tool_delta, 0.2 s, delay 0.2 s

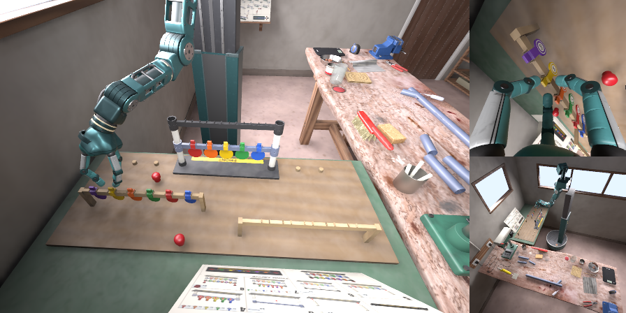R -361 487 390, -2 93 -36, 89 17 42, 31, tips 0 -23 153, 21 12 153, -20 12 153. Base. Camera 612, 0 71 71, 100 -1 0

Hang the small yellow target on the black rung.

R500500519500500500499i500500500m500500500
